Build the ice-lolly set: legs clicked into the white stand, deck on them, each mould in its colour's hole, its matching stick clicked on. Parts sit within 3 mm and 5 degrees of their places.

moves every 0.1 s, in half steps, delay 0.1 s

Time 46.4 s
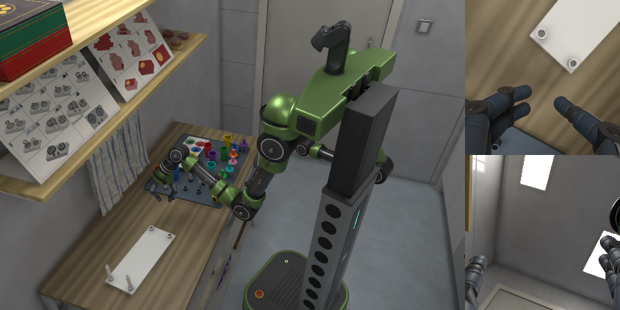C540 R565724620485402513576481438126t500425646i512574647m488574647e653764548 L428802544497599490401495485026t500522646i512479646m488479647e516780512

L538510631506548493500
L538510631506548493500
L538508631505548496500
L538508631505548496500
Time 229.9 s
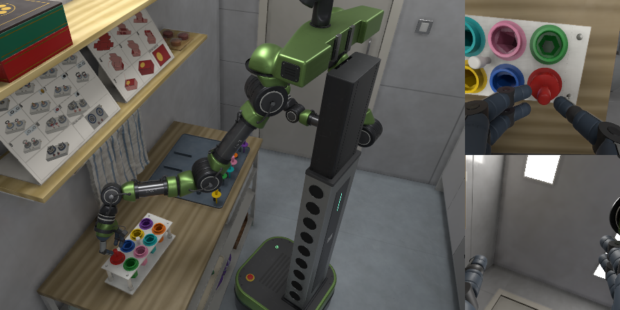C540 R553695645485402513576481438126t500425646i512574647m488574647e642735574 L389797473505600502457504410026t500522645i512479646m488479646e477739510

L567458564502520502500
L587488583502526502500
L596506594500528502500
L599516598500528500500
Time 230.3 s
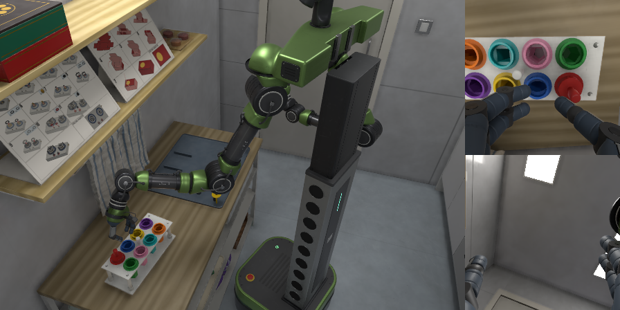C540 R553695645485402513576481438126t500425646i512574647m488574647e642735574 L402791486503600502445503416027t500523645i512478646m488478646e494748517

L599518600500530500500
L599518600502530500500
L599518598502530500500
L599518598502528502500
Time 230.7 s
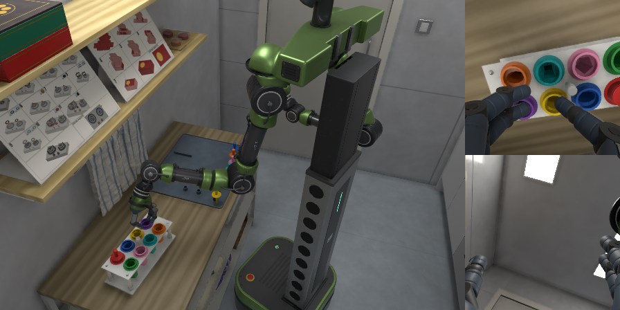C540 R553695645485402513576481438126t500425646i512574647m488574647e642735574 L417793501503600501433503426027t500523645i512478646m488478646e509753522

L599518598502528502500
L599518598502526502500
L599518598502522500500
L599520598502504500500
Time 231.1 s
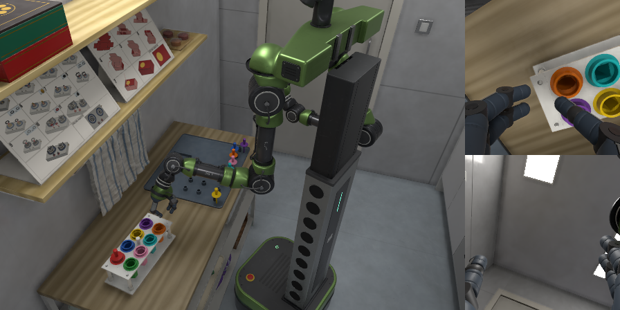C540 R554695645485402513576481438126t500425646i512574647m488574647e642735574 L434796518502600501422502438027t500523645i512478646m488478646e529755524

L597520598502488500500
L597520598
L593518596500498500500
L586518587500516500500
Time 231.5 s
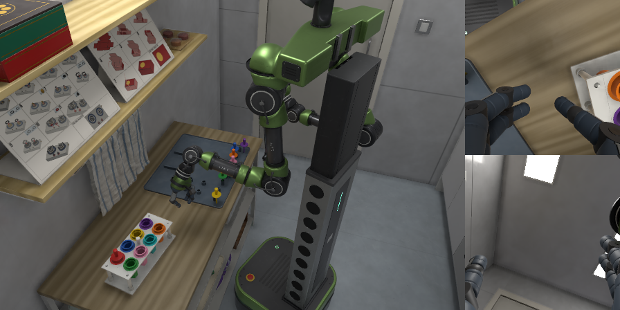C540 R554695645485402513576481438126t500425646i512574647m488574647e642735574 L450800535501600501424502435027t500523645i512478646m488478646e543754519

L576514575500530500500
L563512562502540500500
L554510555502546500500
L552512554502548500500
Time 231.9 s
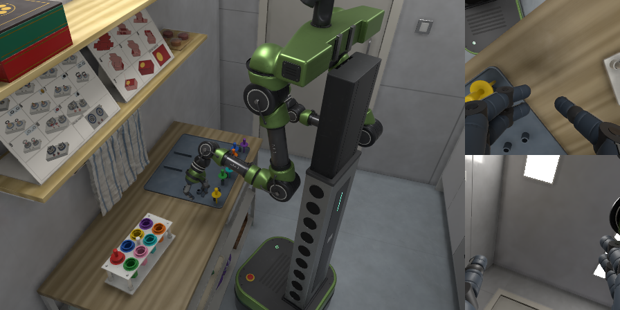C540 R554695645485402513576481438126t500425646i512574647m488574647e642735574 L463802548501600500414501449027t500523645i512478646m488478646e549752510

L556512559500546500500
L568514570500542500500
L577514580500538500500
L576514575502530500500
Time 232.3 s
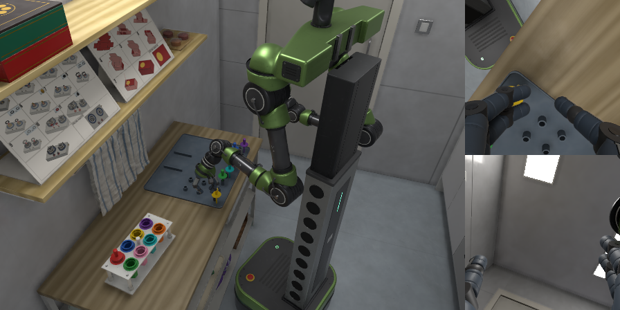C540 R554695645485402513576481438126t500425646i512574647m488574647e642735574 L473804558500600500403500474027t500523645i512478646m488478646e550750502

L563512562502522500500
L538508537
L518504518
hold
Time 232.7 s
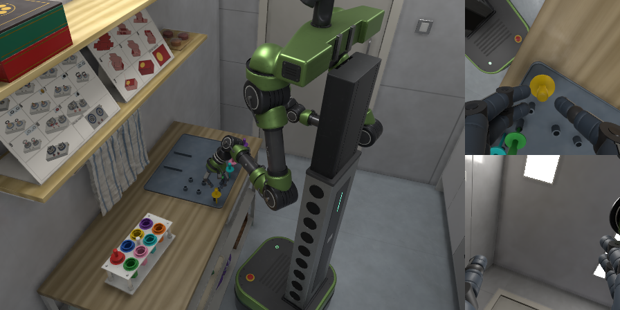C540 R554695645485402513576481438126t500425646i512574647m488574647e642735574 L483806568499600500401499486027t500523645i512478646m488478646e544749496

hold
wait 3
L498500500
L498502500
hold
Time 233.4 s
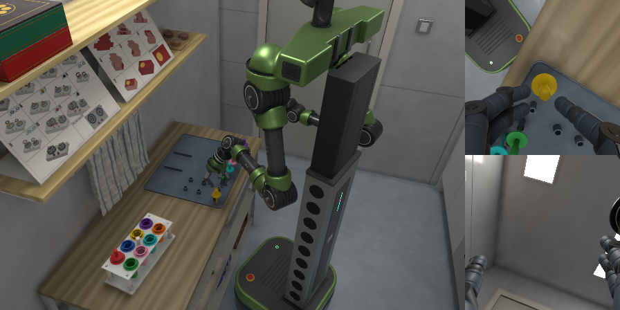C540 R554695645485402513576481438126t500425646i512574647m488574647e642735574 L483806568500600500401500486027t500523645i512478646m488478646e544749496

hold
hold
L493518505500502500500
L487536509498504498500t500497500i500503500m500503500
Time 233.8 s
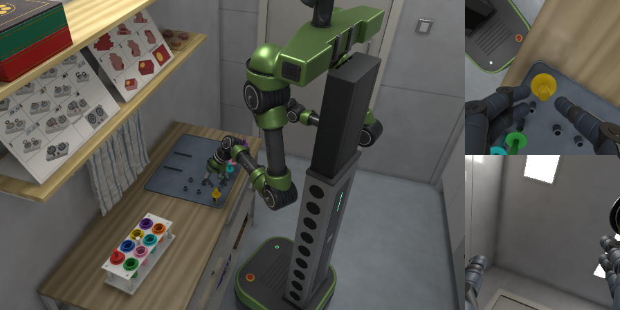C540 R554695645485402513576481438126t500425646i512574647m488574647e642735574 L483807568500600500401500486027t500523645i512478646m488478646e544749496

L487554509t500498500i500501500m500501500
L494558503t500498500i500503500m500502500
L498552502500502500500t500498500i500501500
L500542500t500499500
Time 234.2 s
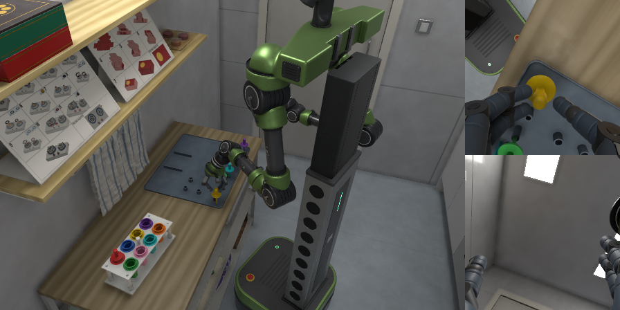C540 R554695645485402513576481438126t500425646i512574647m488574647e642735574 L481816570501600499401501488023t500520645i512480646m488480646e543750499

L500526500t500498500i500501500m500501500
Lt500501500
Lt500501500
Lt500496500i500503500m500503500
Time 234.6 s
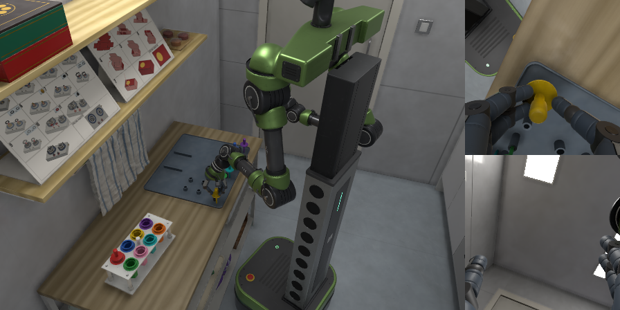C540 R554695645485402513576481438126t500425646i512574647m488574647e642735574 L481820570501600500401501489021t500520645i512481646m488481646e543751499

Li500504500m500504500
Lt500495500i500504500m500504500
Lt500495500i500504500m500504500
Lt500495500i500504500m500504500
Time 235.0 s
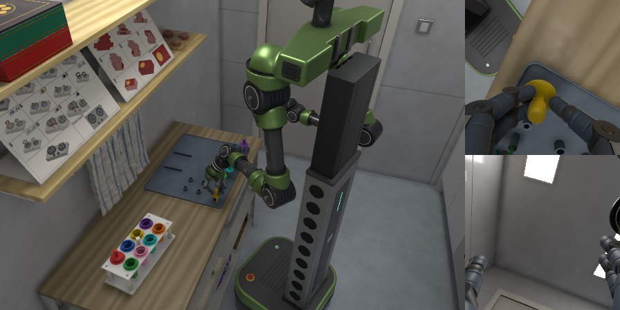C540 R554695645485402513576481438126t500425646i512574647m488574647e642735574 L481820570501600500401501489014t500515645i512485646m488485646e543751499

Lt500495500i500504500m500504500
Lt500501500i500505500m500504500
Li500504500m500504500
Li500505500m500504500
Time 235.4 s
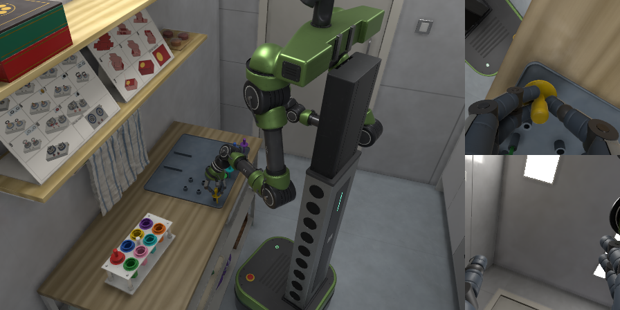C540 R554695645485402513576481438126t500425646i512574647m488574647e642735574 L481820570501600500401501489006t500513646i512490646m488489646e543751499

Li500505500m500504500
Li500505500m500505500
Lt500499500i500500499m500499500
Lt500497499m500500499
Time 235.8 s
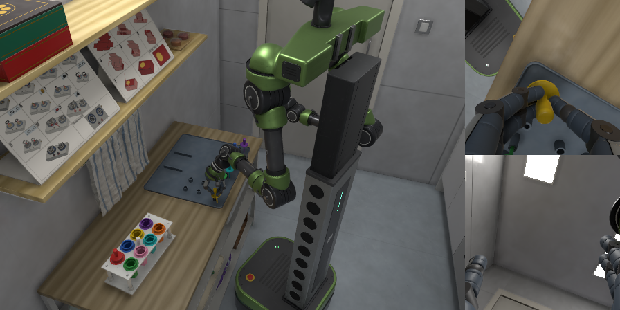C540 R554695645485402513576481438126t500425646i512574647m488574647e642735574 L481820570501600500401501489004t500515646i512494647m488493647e543751499

Lt500496499i500500499
Lm500501500
Li500502500m500502500
hold
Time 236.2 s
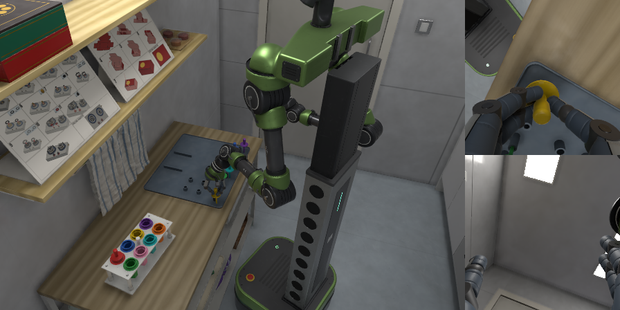C540 R554695645485402513576481438126t500425646i512574647m488574647e642735574 L481820570501600500401501489004t500513645i512492646m488492646e543751499

hold
L500474500i500503499
L498444498
L491408491500496502500
L478390479500492502500
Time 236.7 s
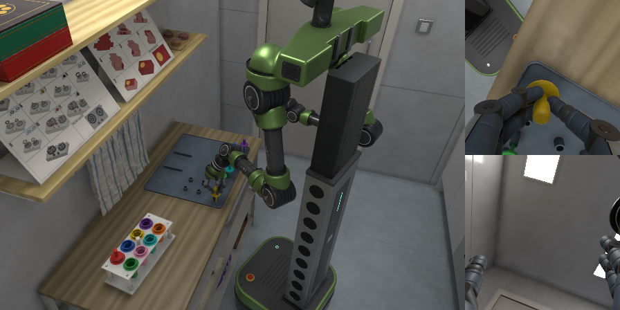C540 R554695645485402513576481438126t500425646i512574647m488574647e642735574 L481816570501600500401501489003t500513645i512493646m488492647e543750499

L454392460500484500500
L433408440500476500500
L412436423498468500500
L401458414498464502500
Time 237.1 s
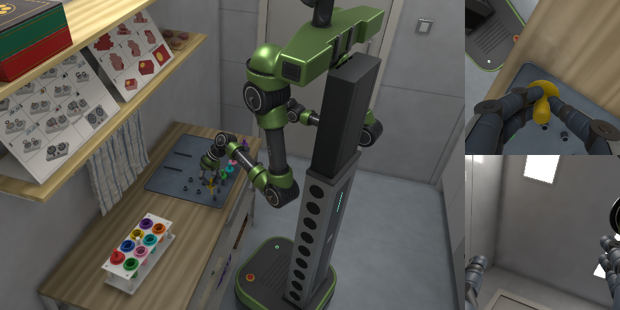C540 R554695645485402513576481438126t500425646i512574647m488574647e642735574 L475799564501600500402501481003t500513645i512493646m488492647e546750501

L396476409498464502500
L392484407498464502500
L392486407498462502500
L392486407498462502500
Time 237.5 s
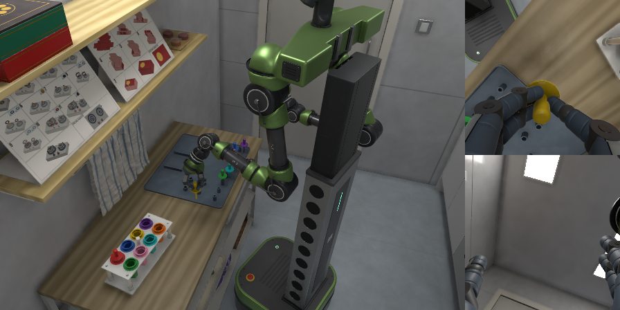C540 R554695645485402513576481438126t500425646i512574647m488574647e642735574 L458793549500600500408500461003t500513645i512493646m488492647e547752513

L394488407498462502500
L394488407498462502500
L392488407498462502500
L392486407498462502500
